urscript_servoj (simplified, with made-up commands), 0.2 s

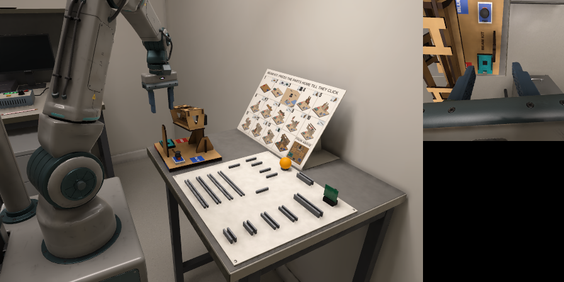R joints -22 19 34 104 -12 60 145, 358 354 1063, 0 0 -100, -99 -11 0, 54. Torso joints 527. Base. Camera 123 -554 1370, 38 82 -43, 90 -43 -1
servoj([-0.3823, 0.3255, 0.5958, 1.8233, -0.2085, 1.0518, 2.5220])
rq_move(129)
set_torso([0.527])
set_base([0.000, 0.000, 0.0000])

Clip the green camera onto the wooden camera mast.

servoj([-0.3133, 0.2671, 0.6177, 1.7417, -0.1695, 1.1901, 2.3035])
set_base([0.000, 0.000, 0.0004])
